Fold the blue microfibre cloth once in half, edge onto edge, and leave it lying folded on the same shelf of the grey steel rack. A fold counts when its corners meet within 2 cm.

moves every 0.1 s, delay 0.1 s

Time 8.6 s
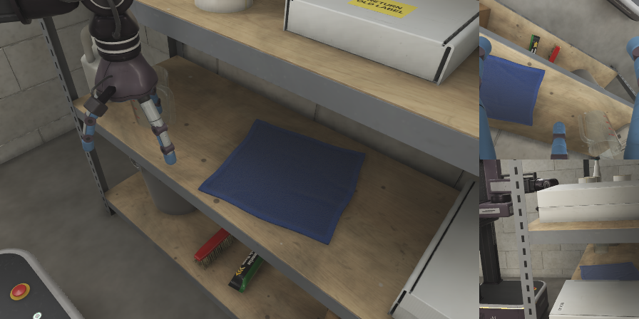C542 R458600373500600500426500567142t500418647i571541647m429541647e435538366

hold
R501500500500502499500t500506500i495497500m505497500
R502500501501505498500t500512500i490494500m510494500
R505500502502512495500t500511500i490494500m510494500
R509499503503519492500t500509499i491495499m509495499
R512498504505526490500t500506500i491495500m509495500
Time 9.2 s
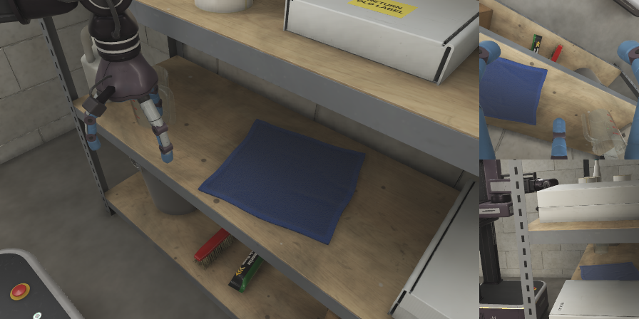C542 R459600374503600501431501572124t500430647i561535647m439535647e433538366

R513497504507529489500t500505500i490495500m510495500
R513496504508531489500t500506500i490494500m510494500
R513495504509531489500t500507500i490494500m510494500
R514494504510531489500t500508500i490494500m510494500
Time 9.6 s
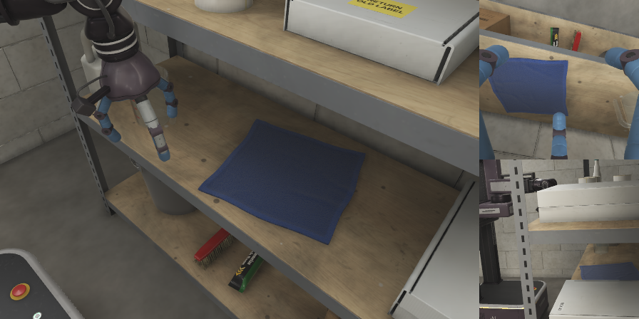C542 R465599375518598506462502593099t500438647i548528647m452528647e430538364

R514493504512531489500t500508500i490494500m510494500
R513493504512529490500t500508500i490494500m510494500
R511492504512526491500t500508500i490494500m510494500
R509494503510521493500t500509500i489494500m511494500
